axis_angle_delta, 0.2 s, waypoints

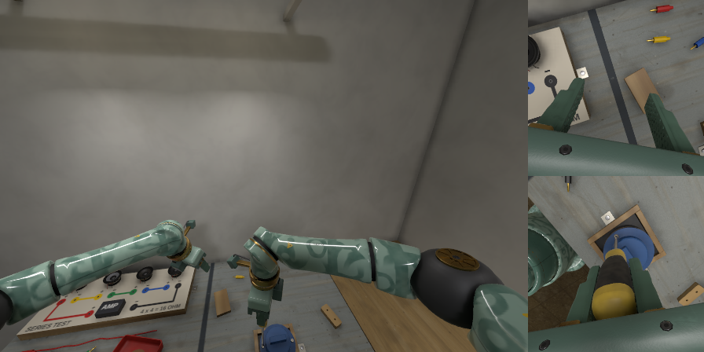R 431 81 202, 1 3 -100, 100 -2 1, 29. L 551 340 179, 42 -5 -90, -15 -99 -2, 66. Base. Camera 135 19 687, 92 18 -35, 20 -98 0

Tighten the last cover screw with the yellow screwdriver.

right position: 0.0 0.0 0.1; rotation: -0.02 0.00 1.00 28.0; gripper: 0.0
left position: 0.0 0.1 0.1
base: 0.0 0.0 0.0
